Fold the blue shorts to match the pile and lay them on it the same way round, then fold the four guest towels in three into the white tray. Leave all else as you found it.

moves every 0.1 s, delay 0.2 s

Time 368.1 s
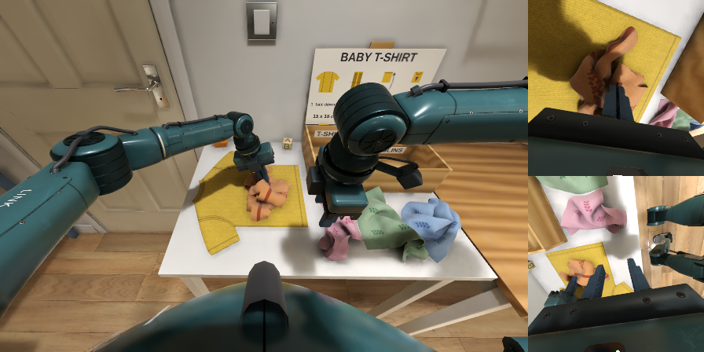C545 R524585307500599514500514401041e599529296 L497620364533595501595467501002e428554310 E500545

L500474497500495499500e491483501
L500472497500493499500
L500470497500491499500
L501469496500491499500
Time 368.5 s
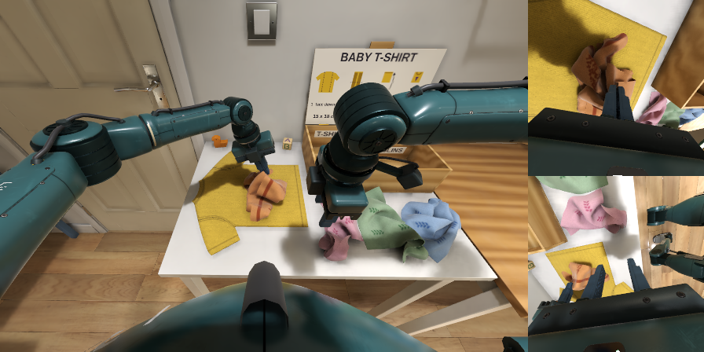C545 R524585307500599514500514401041e599529296 L497609363533594502594467506002e424547310 E500545

L500467496500491499500
L500467495500491499500
L500466495500491499500e491478497
L500464495500491499500
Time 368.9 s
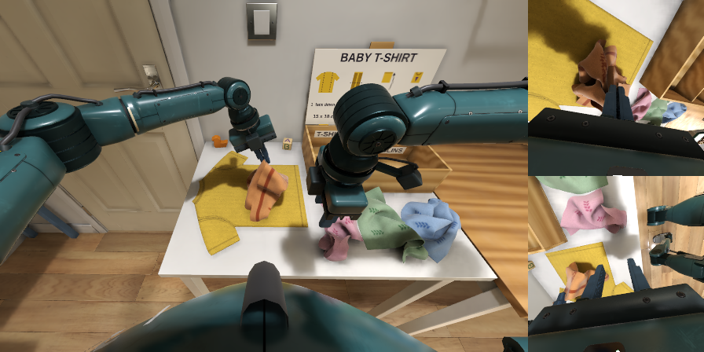C545 R524585307500599514500514401041e599529296 L497596361534594507592465518002e420541309 E500545

L500464495500491499500
L500463495500491499500
L499464495500491499500
L500463495501490498500
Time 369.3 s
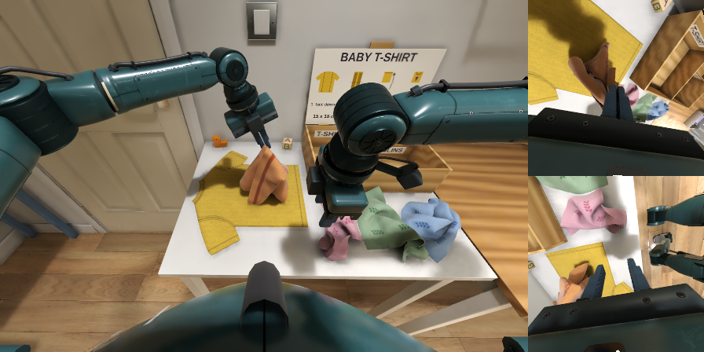C545 R524585307500599514500514401041e599529296 L497581359534593512588464530002e417532308 E500545

L500464496501489498500e496479495
L500463497502489497500e497478495
L499462497502489497500e496479494
L499461496502488497500e496480493
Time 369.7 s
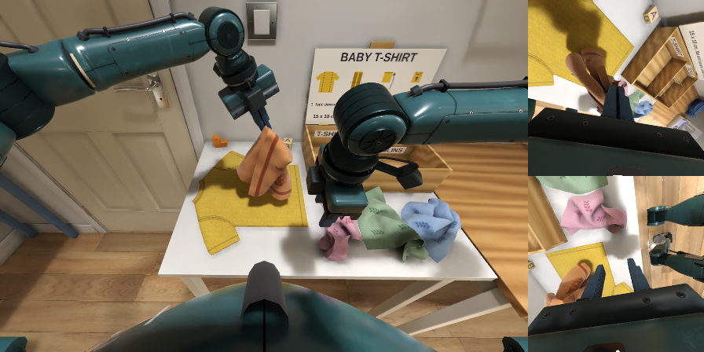C545 R524585307500599514500514401041e599529296 L497566357534592518582461543002e415524306 E500545

L499461496502488497500e498479493
L499461496502488497500
L499461497502488497500
L498461497502488497500
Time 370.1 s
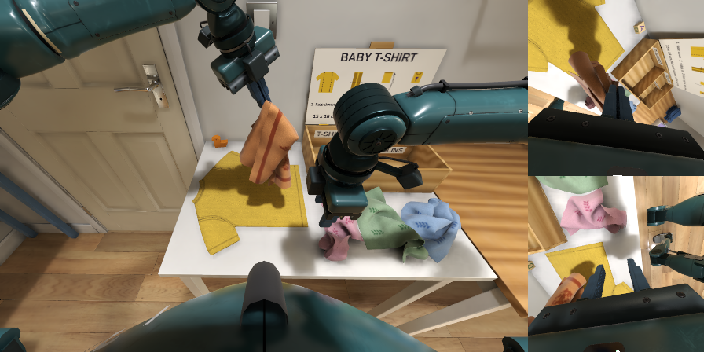C545 R524585307500599514500514401041e599529296 L497550356534590527572456554002e414515303 E500545

L498463497503488497500
L498464497503488497500e501479490
L499465496504489497500
L498465496504490497500
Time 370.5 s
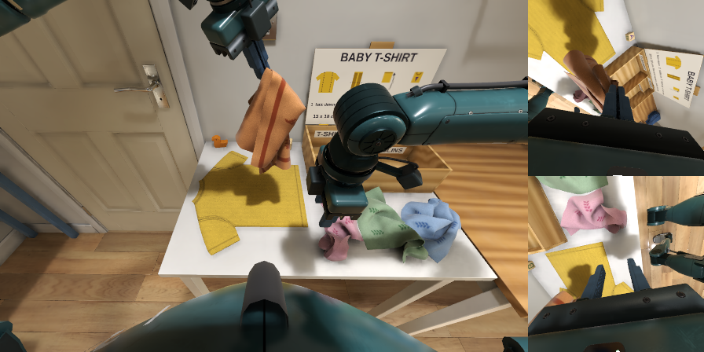C545 R524585307500599514500514401041e599529296 L496534354533587536559451564002e414507300 E500545

L498467497505491497500
L497468497505491497500
L497468497505490497500
L496468497505490497500e502482488
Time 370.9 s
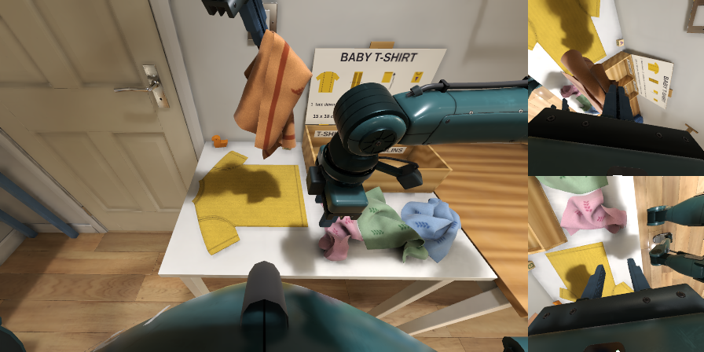C545 R524585307500599514500514401041e599529296 L495519353531583546547445569002e415500296 E500545

L496470497505490497500
L496471496505491497500
L496471496505491497500
L496474497505491497500
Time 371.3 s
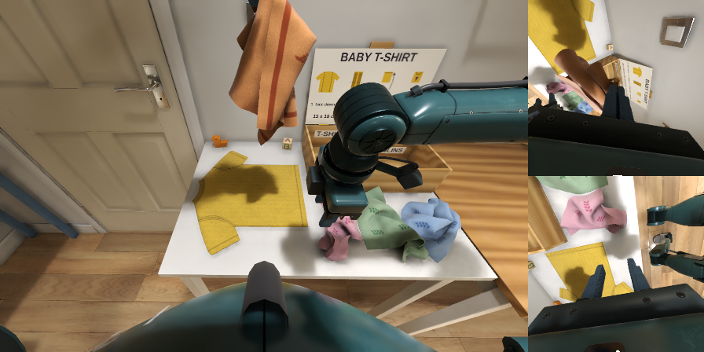C545 R524585307500599514500514401041e599529296 L494508351527579555536439570002e416495293 E500545

L497483498503494498500
hold
hold
hold
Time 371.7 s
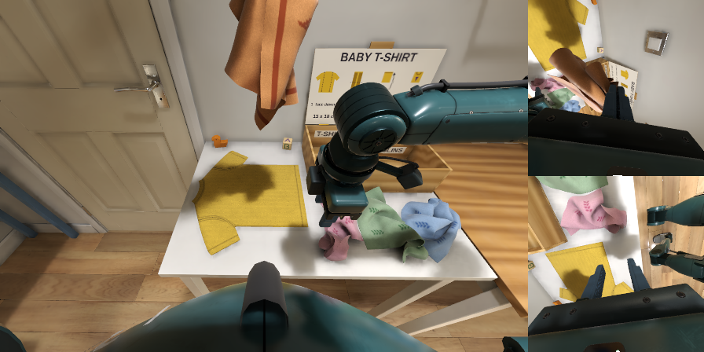C545 R524585307500599514500514401041e599529296 L492497350523574563526433570002e417490289 E500545

hold
hold
hold
hold
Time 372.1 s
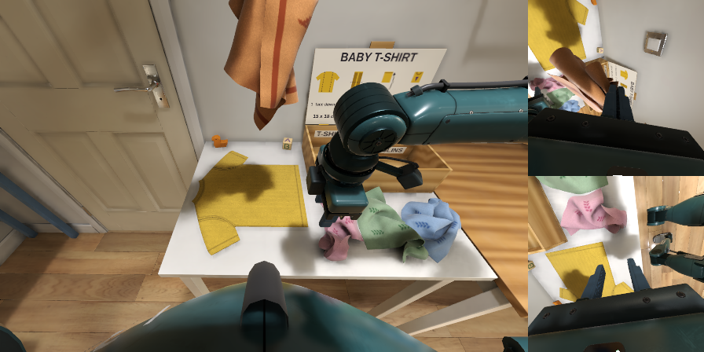C545 R524585307500599514500514401041e599529296 L492497350523574563526433570002e417490289 E500545

hold
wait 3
E500497
E500480
E500455
